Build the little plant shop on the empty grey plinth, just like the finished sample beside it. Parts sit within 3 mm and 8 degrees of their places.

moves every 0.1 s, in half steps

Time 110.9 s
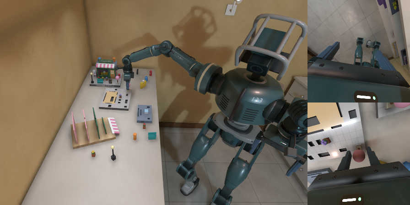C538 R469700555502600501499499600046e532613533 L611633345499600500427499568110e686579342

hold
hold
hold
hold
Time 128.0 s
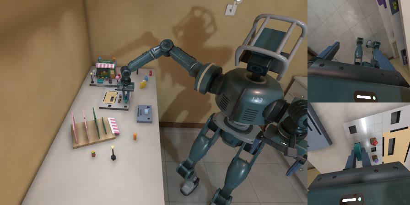C538 R469704520501600502400501500017e532611532 L611633345499600500427499569110e686579342

R500506500
R500506500
hold
R500506500
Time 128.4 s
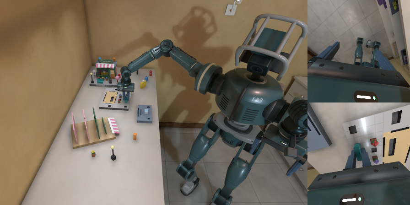C538 R469705520501600502400501500017e532611532 L611633345499600500427499569110e686579342

R500510500
R500510500
R500510500
R500508500
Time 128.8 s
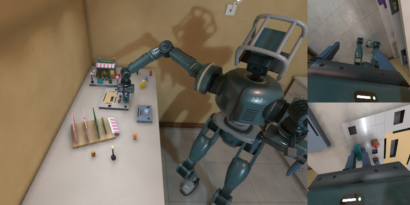C538 R469707520501600502400501500017e531613532 L611633345499600500427499569110e686579342

R500508500
hold
hold
hold
R500504500500500500514
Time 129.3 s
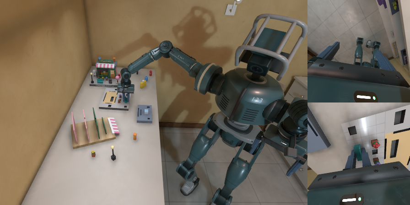C538 R469707520501600502400501500018e531613532 L611633345499600500427499569110e686579342

R500502500
hold
hold
hold
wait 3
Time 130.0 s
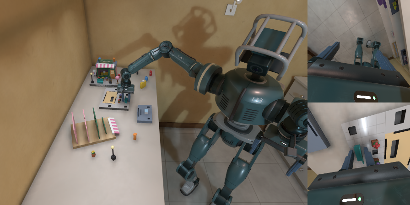C538 R469708520501600502400501500031e531613532 L611633345499600500427499568110e686579342

R501472502
R504442509500502500507e515456499
R512422527500508500500e526442502
R521422548500514500500
